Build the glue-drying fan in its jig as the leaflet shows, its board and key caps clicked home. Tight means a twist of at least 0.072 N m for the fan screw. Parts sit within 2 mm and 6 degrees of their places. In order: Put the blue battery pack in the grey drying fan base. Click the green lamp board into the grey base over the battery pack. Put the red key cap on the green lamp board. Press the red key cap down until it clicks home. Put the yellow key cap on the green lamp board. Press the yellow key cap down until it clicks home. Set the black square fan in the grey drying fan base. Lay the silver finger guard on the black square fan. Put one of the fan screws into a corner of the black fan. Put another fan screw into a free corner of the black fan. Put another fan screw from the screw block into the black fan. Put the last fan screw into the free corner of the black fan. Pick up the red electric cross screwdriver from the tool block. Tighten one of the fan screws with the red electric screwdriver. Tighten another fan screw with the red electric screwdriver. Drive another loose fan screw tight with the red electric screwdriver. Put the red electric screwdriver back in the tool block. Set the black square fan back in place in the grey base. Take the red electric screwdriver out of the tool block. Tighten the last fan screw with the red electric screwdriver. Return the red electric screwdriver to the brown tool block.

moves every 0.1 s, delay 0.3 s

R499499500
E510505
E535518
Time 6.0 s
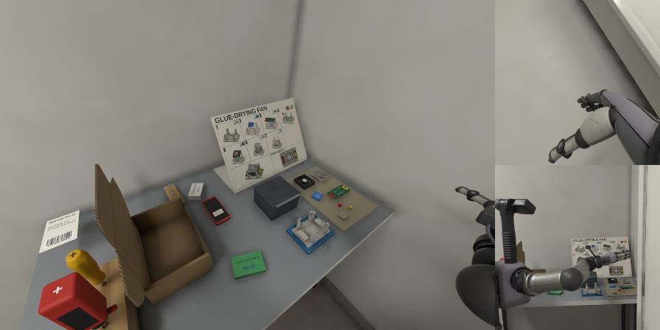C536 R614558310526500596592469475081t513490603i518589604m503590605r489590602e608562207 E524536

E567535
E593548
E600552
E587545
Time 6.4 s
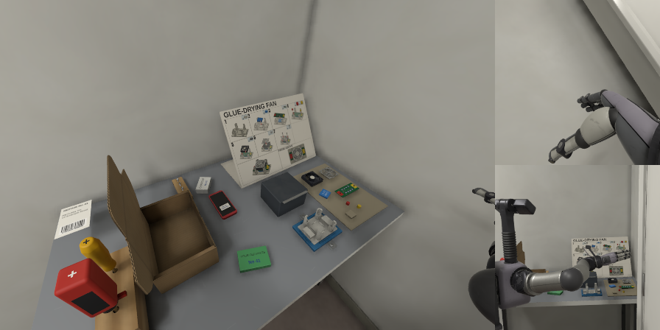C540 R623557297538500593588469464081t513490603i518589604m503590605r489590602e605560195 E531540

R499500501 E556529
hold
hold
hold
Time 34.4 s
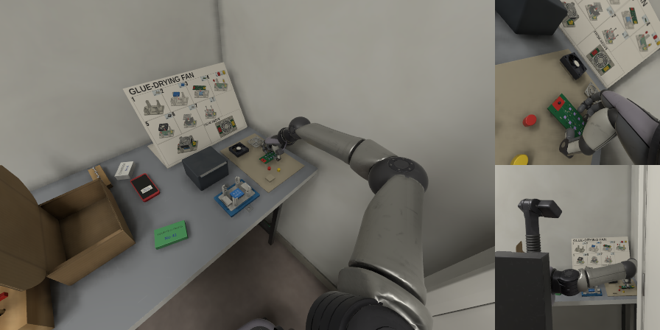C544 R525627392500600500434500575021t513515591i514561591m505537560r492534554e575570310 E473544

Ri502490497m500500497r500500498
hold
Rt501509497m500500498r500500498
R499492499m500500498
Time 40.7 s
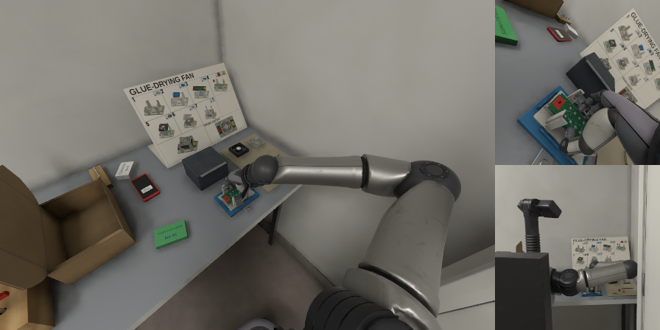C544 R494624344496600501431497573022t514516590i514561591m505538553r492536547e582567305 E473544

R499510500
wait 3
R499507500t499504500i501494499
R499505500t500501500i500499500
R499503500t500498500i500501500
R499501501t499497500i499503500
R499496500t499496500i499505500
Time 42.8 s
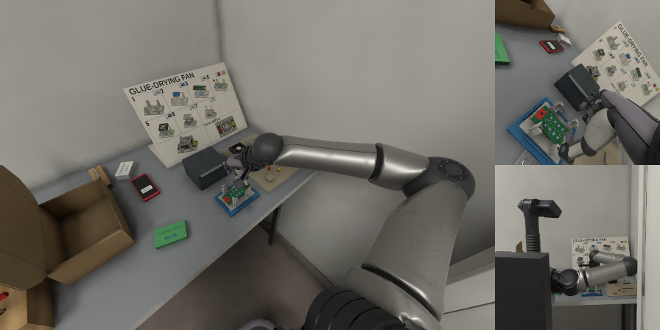C544 R494608344496600500431498573031t513510591i513569591m505537562r492534555e583563303 E473544

hold
Rt500499501i500501502
Rt501496506i499505508
Rt502490511i499512512
Rt499485511i500515510
Rt499485506
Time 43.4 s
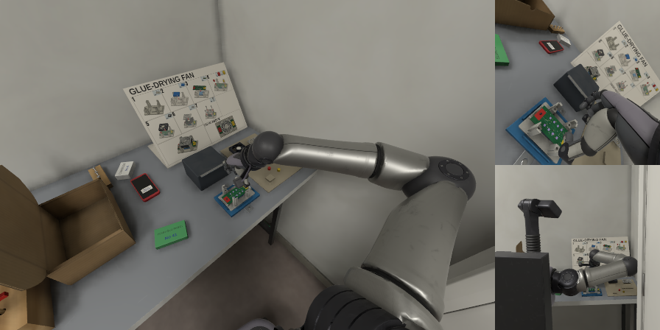C544 R494608344496600500431498573033t513508593i512572594m505537562r492534555e583563303 E473544

Rt501491502
Rt500497500i501503500
Rt500498500
Rt499498500
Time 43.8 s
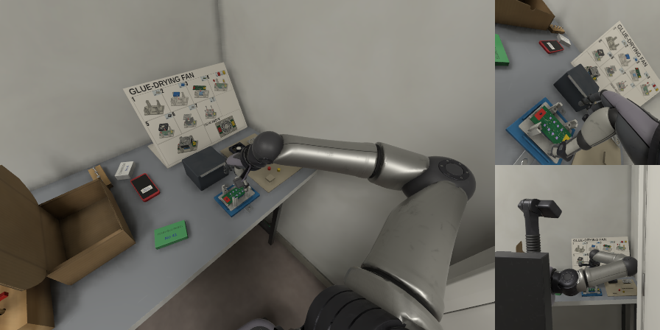C544 R494608344497600500431498573058t513491603i512587604m505537562r492534555e583563303 E473544

R500500500t499504501i500498501
R506500505502500498500t500516501i500489502
R514500513505500495500t500515501i500489502
R524502524508500491500t500511500i500488500
R532505532510501488500t500511500i500490500
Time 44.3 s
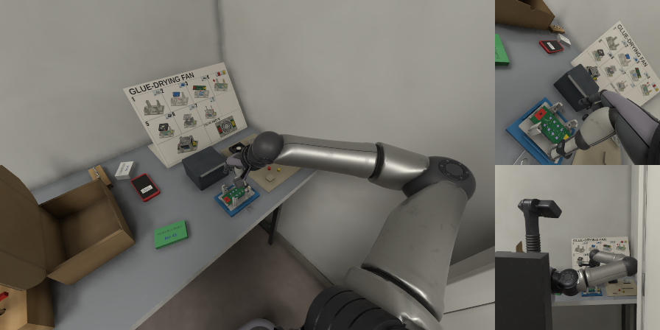C544 R494608344497600500431498573053t513496605i513585605m505537562r492534555e583563303 E473544

R537507536512501486500t500513500i500490500
R539508538513501485500t500512500i500489500
R539509538513501485500t500509500i500489500
R539509538512501485500t500498500i500497500
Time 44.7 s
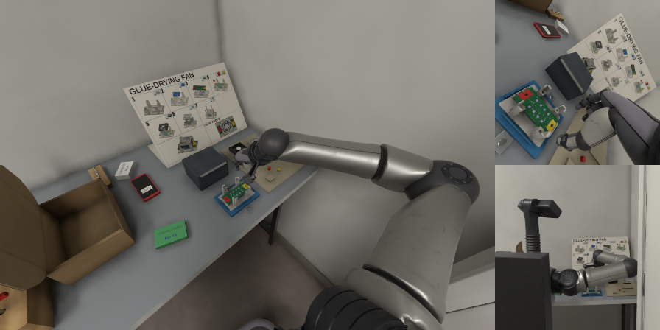C544 R504609354509599511431498573029t513512605i513570606m505537562r492534555e585564301 E473544

R535508534511500487500t500505499i500494499m500500499r500500499
R531508530510500488500t500501500i500497500m500500501r500499500
R523510522508500491500t500506499i500493499m500500499r500500499
R514512514505501494500t500501500i500499500m500500501r500500501
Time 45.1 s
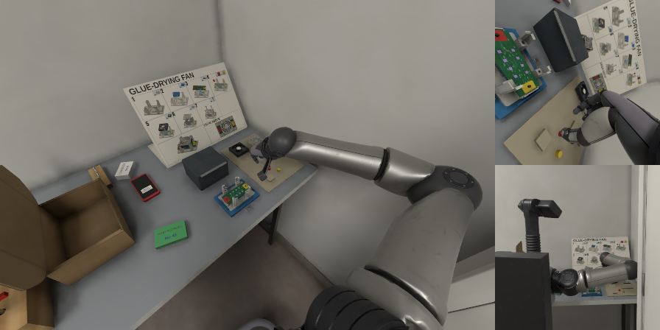C544 R518612368525594524432499573019t513518605i513562606m505537562r492534555e586566300 E473544

R507510507t500503499i500497499r500501500
R502506502t500499500i499500500r500500501
Rt500502500i500497500m500500499r500500499
Rt500506499i501493499m500500498r500500498
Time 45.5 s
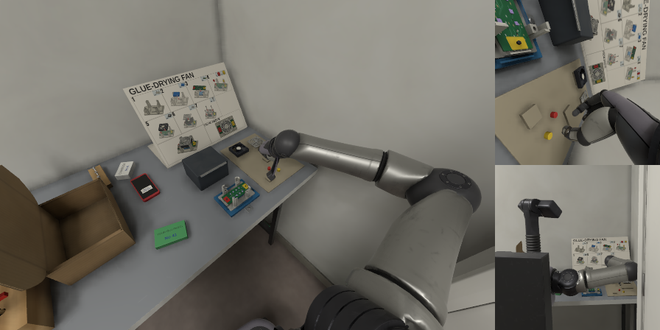C544 R525616374533589531432500573012t513522604i513557605m505536562r492534555e586567300 E473544

Rt500499500i500501500m499500500r500500501
Rm500500501r500500501
hold
hold
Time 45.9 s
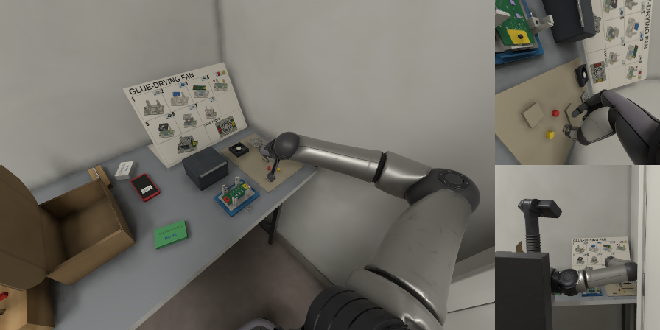C544 R525617374533589531432500574007t513525604i513553604m505536561r492534554e586568300 E473544

hold
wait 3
R494510500e497503504
R490520500
R491525501
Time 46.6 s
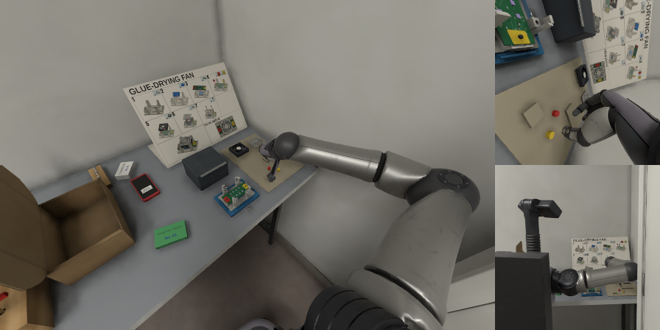C544 R525617374533589531432500574013t513522604i513557605m505536562r492534555e587568300 E473544

R496522502501499500500
R499514501
hold
R500502499500500500500
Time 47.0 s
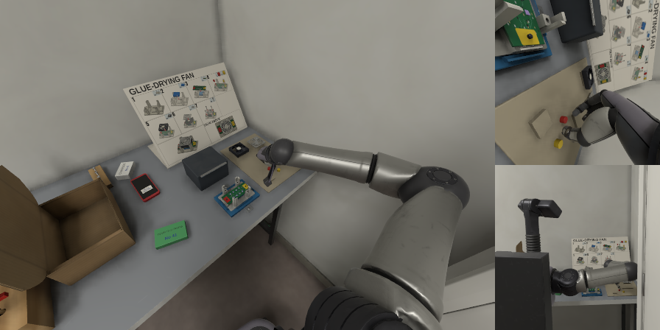C544 R523624375533589531432500573013t513522604i513557605m505536562r492534555e584569303 E473544

hold
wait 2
Rt501505499i501496499m500500499r500500499
Rt501507499i501493499m500500497r500500497
Ri501494499
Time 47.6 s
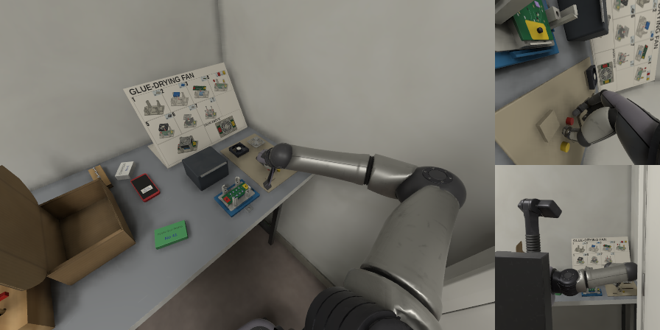C544 R523626375533589531432499573012t512522604i513557605m505536562r492534555e584569303 E473544

Rm500500497
Ri500497500m500500497r500500498
Rr500500498
Rt500501500m500500497r500500498
Rt500502500i500497499r500501498
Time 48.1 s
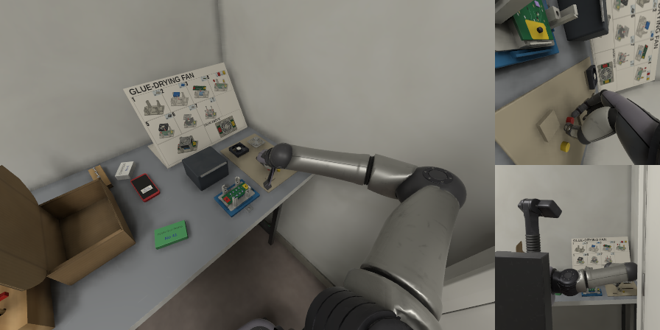C544 R523626375533589531432499573004t513528603i513553604m506536559r492534553e584569303 E473544

R500500500
R500500500501500500500t500501500
R499499500502500501500t500498501i500501500m500500502r500499502
R499499500503500502500t500495501i500503501m500500504r500499505
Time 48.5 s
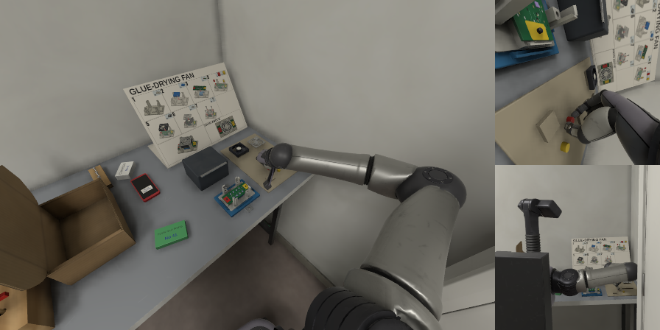C544 R523626375533589531432499573002t513529603i513552604m506537556r492534550e584569303 E473544

R499499501503500503500t500494501i500504501
Rt499494501r500500504
Rt499494501m500500502
hold
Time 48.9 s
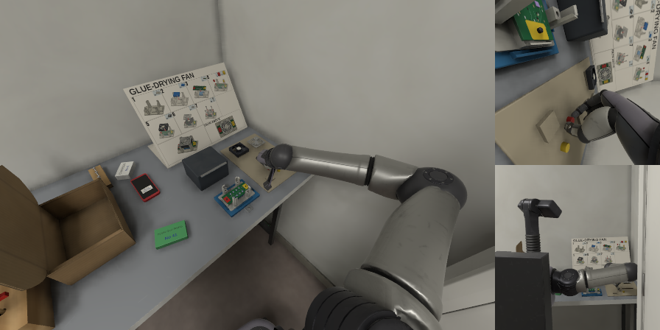C544 R523626375532589533432497573005t513528604i513553605m506536558r492534553e585570302 E473544

Rt500496501m500500502
Rt500496501
Rm499500502
Rt501502500i500496500
R501501499t501505500m500500501
Ri500495500
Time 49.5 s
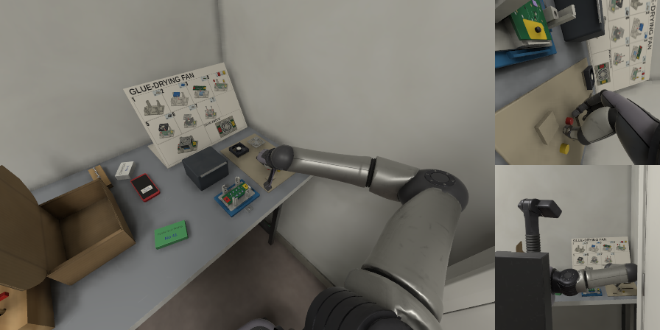C544 R522626375530589534432495573010t512523604i513555605m505536562r492534556e585570302 E473544

Rt501505500i500495500
Rt500506500i500495500
Rt501506500i501495500
hold
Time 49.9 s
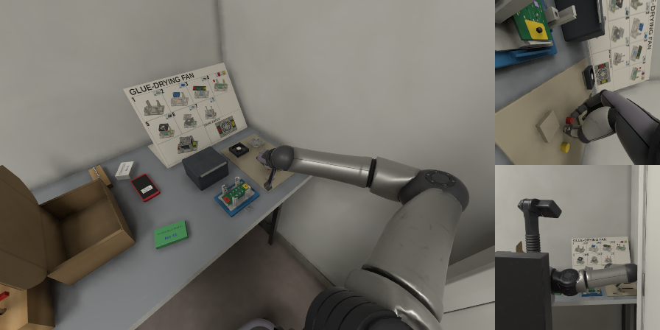C544 R523626375530589534432495573005t512526605i513550606m505536562r492534556e585570302 E473544

Rt502506498i501495498m500500499r500500499
Rt502508497i501494497m500500497r500500497
Rt502510497i501493498
Ri501493498m500500497
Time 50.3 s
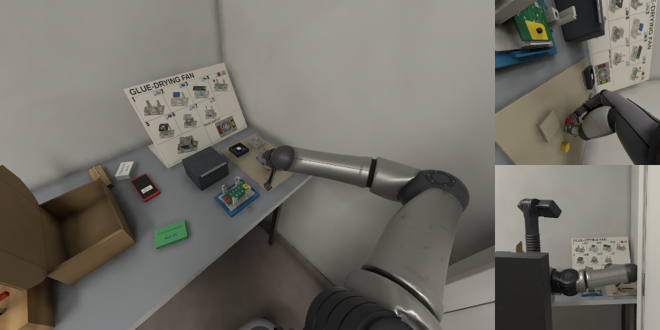C544 R523625375530589534432495573002t512527606i514548606m505536562r492534556e586570302 E473544

R498493499501499500500m500500497r500500498
R497479498501497500500r500500498
R492469491501490500500t502508498m500500498r500500498
R483470480500479500500i501494498r500501499
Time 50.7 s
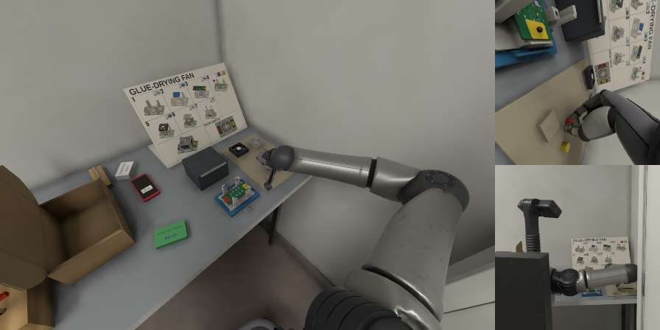C544 R523625375530589534432495573001t512528605i514547606m506536558r492534552e586570302 E473544

R476477471500469500500
R472484467500464500500
R471488466500462500500
R471489466500462500500
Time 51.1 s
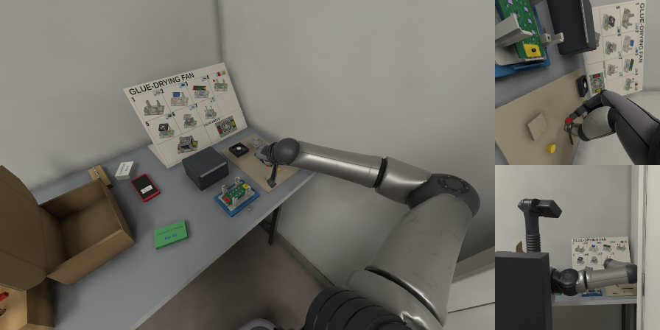C544 R518616370523589540419495558002t512528605i514548606m506536557r492535551e589571298 E473544

R471490466500461500500
R471490466500461500500i500493498
R470490466500461501500t501508498i500492498
R470490467500462501500t501509498i501492498r500500499
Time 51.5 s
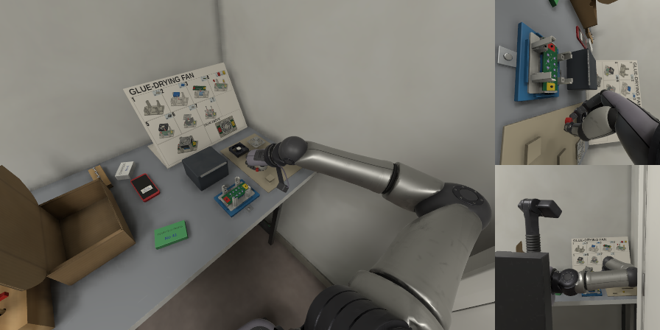C544 R508613359504589546402496517001t512528605i514548606m506536557r492535551e591572296 E473544

R470491467499462500500m500501499
R471491467499462500500t501508498
R472492469499463500500
R474493472500466500500
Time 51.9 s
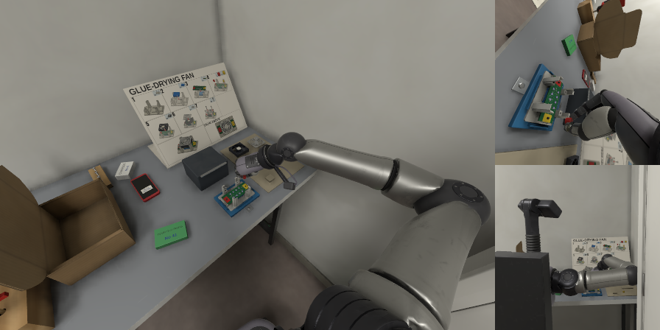C544 R498610348484589543404495473001t512529605i513548606m506537556r492535550e589570298 E473544

R479499478500473500500
R486508485500483500500t501506498i501493497
R493515492500491500500m500500501
R497516496t501507498i501493498r500500501
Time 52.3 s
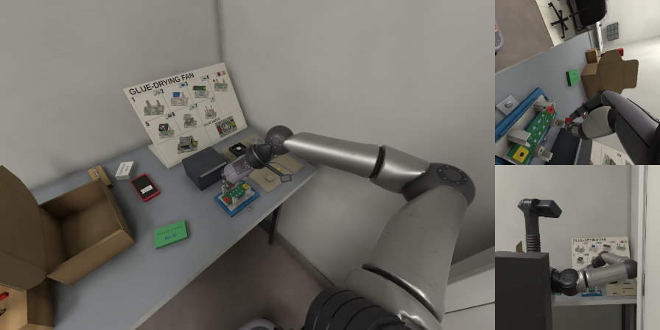C544 R489608338469589533422496438002t512529605i513548606m506537556r492535550e583565303 E473544

R499515498
R499513499
R500513499e502507500
R500512499
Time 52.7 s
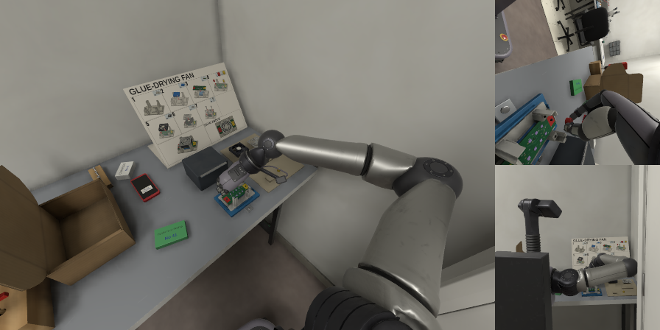C544 R487613336466589531427496432002t512528605i513548606m506537556r492535550e581565305 E473544

R500510500
hold
hold
R499500499
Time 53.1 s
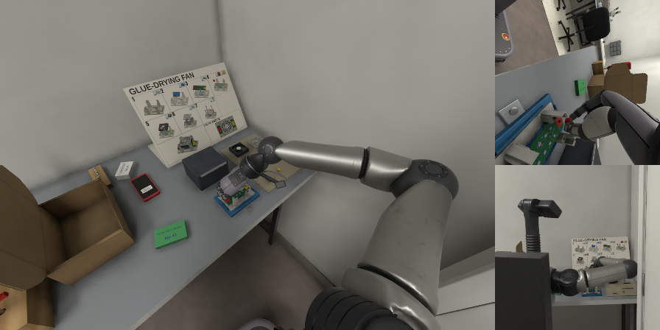C544 R487617336466589531427496432002t512528605i513548606m506537557r492535551e581567305 E473544

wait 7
R499501500
R499502500
R499504500
R499504500
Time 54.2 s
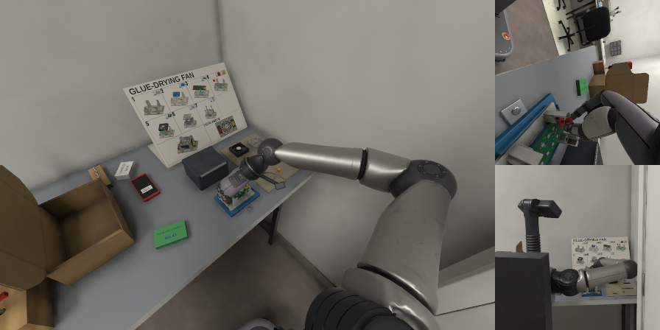C544 R487617336466589531427496432002t512528605i513548606m506537557r492535551e581567305 E473544

R499504500
R499504500
R500504499
hold
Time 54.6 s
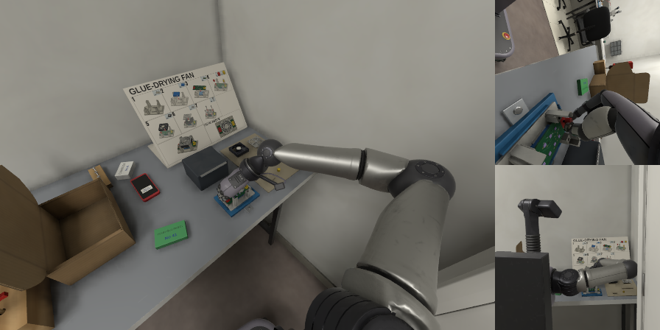C544 R487619336466589531427496432002t512528605i513548606m506537557r492535551e581567306 E473544

hold
hold
hold
R499501500t501503499i501496499
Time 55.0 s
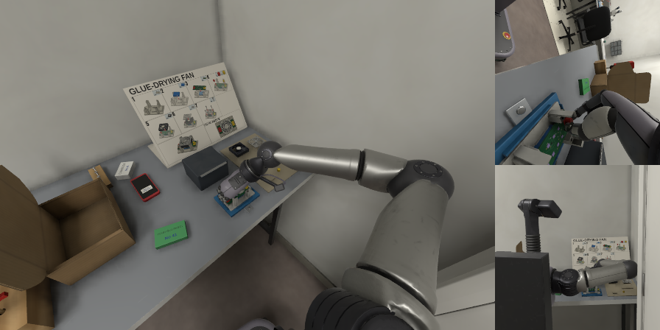C544 R487620336466589531427496432002t512528605i513548606m506537557r492535551e581568306 E473544

Rt501500500i500499500
Rt500498500i500501500
R499498500t500497500i499503500
R498493499t500496500i499504500
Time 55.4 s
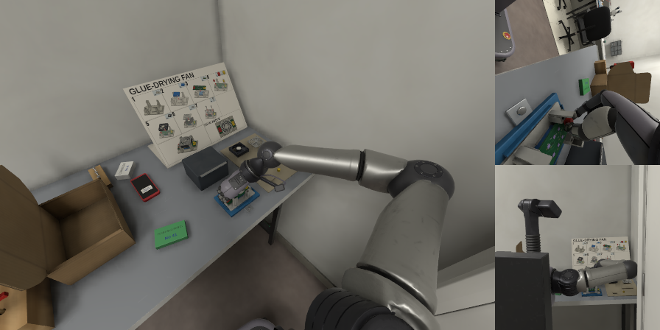C544 R487620336466589531427496432003t512528605i514548606m506537557r492535551e581568306 E473544

R498487499t500494500i499508499m500500501r500500501
R498488499t501498500i500506499m500499503r500499503
Ri500503499m500499503r500499504
Rm500499503
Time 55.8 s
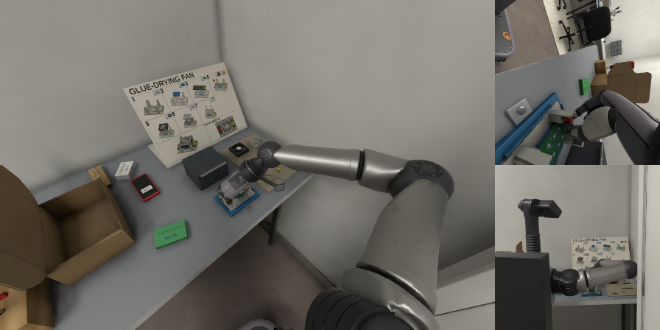C544 R487619336466589531427496432008t512524605i513551606m506537557r492535551e581567306 E473544

Rm500500502r500500502
R499499499m500500502
hold
Rt500507499i500496500
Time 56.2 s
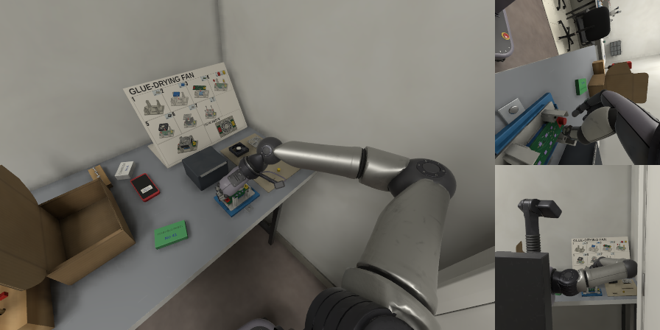C544 R487617336466589531427496432011t512523605i513556605m506536561r492534555e581567306 E473544

hold
Rt500506500i500495500
Rt500504500i500495500
Rt500504500i500495500
Rt500505500i501495500
Rt500504500i501495500
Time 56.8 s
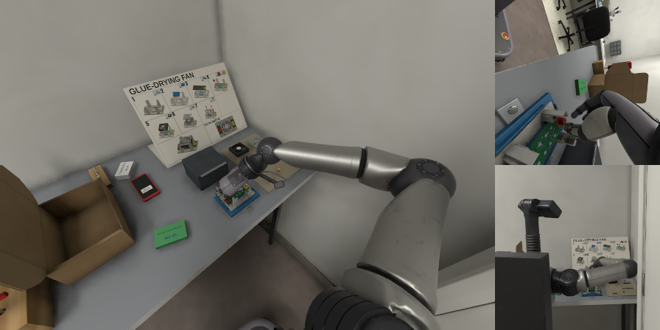C544 R487617336466589531427496432002t513529605i513551605m506536562r492534555e581567306 E473544

Rt500505500i501495500
Rt500503499i500496499
Rt501508497i501491497m500500499r500500499
Ri501492497m500500497r500500497
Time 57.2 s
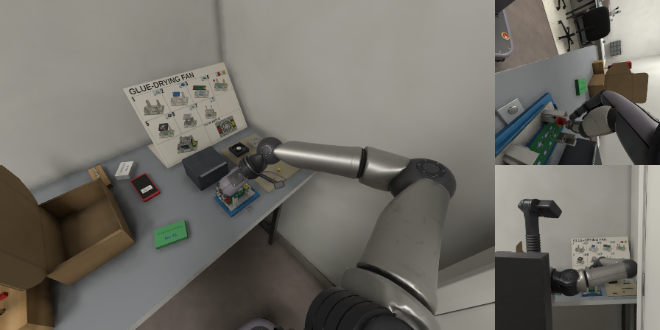C544 R487617336466589531427496432000t513534605i514546606m506536562r492534555e581567306 E473544

Rt501506498i501495498
Rm500500497r500500498
Rt500505499r500501498
Ri501495499
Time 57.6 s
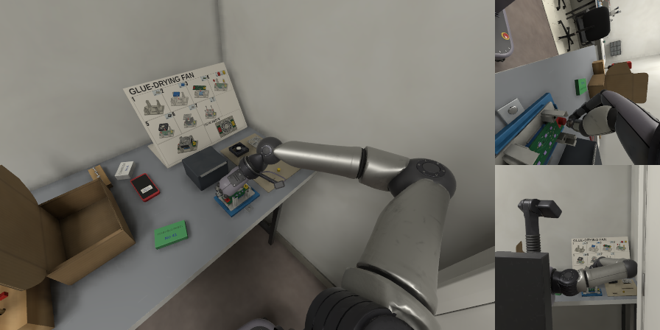C544 R487617336466589531427496432000t513535604i514544605m506536559r492534553e581567306 E473544

R500502500t501504499
R501505501t501504498
R501506501i501495498
R500506501
R500505500t501507498i501494498
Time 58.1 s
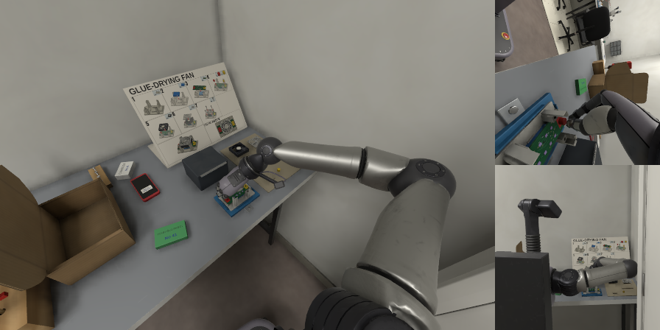C544 R487617336466589531427496432000t512535605i514544606m506536558r492535551e581567306 E473544

R500506500t501509498i501494498m500501499
R500507500499500500500i501493497
Rt501508498i500495498
Rt501503500i499499500m500499502r500499501
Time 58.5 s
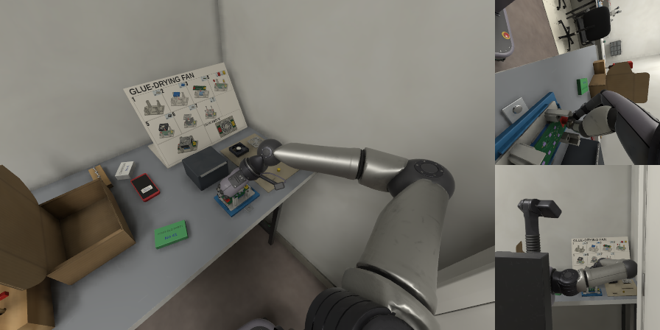C544 R487618337466589531427495432000t512534605i515542605m506537557r492535551e581567306 E473544

Rt502502500m500499503r500499503
Rm500500504
Rt502508498i501493498m500500502
Rt502508497
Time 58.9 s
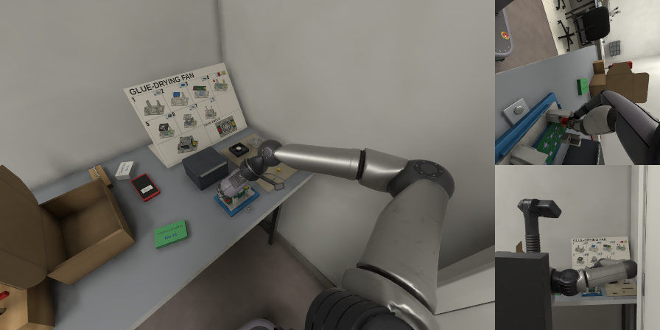C544 R487619337465589530427495432000t511535605i514543605m506536559r492534552e581567306 E473544

Rm500500499r500500499
R500498501t503505498i501495498
R501483502500501499500t502498500i500503500m499500500r500500501
R511474510500504499500t502489500i499511500m500500502r500500502
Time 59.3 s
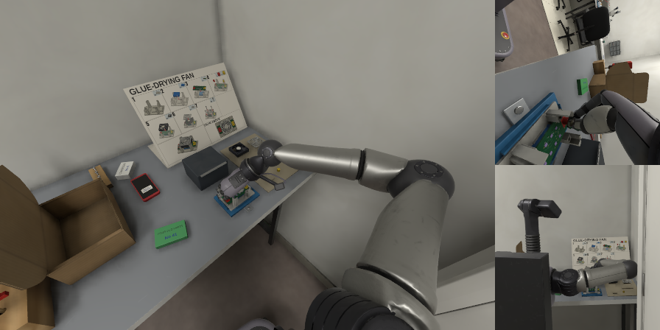C544 R487619337465589530427495432000t510536605i514543605m506536560r492534554e581567306 E473544

R527474523501509499500t501487500i498515501m500500503r500500502
R542485533501514499500i499511500m500500502
R550495540501517499500
R552501542501518498500
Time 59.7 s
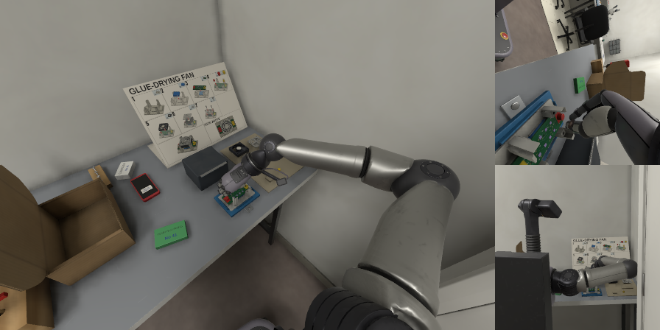C544 R491612340467589532424495435004t512528605i513552606m505537562r492534555e583567304 E473544

R553503543501518498500
R553503543501518498500
R553503543501518498500
R550503541501517498500
